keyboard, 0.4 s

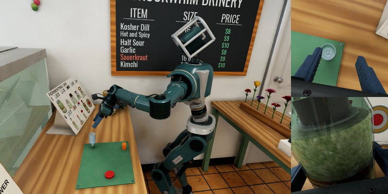R -255 591 1335, -88 14 -45, -45 0 89, 100. L -247 503 902, -54 83 -11, -19 0 98, 58. Base. Camera 1454, 2 36 93, 100 -5 0

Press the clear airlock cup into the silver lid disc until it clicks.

R> x10 L> d1 f9 s20 q3 j2
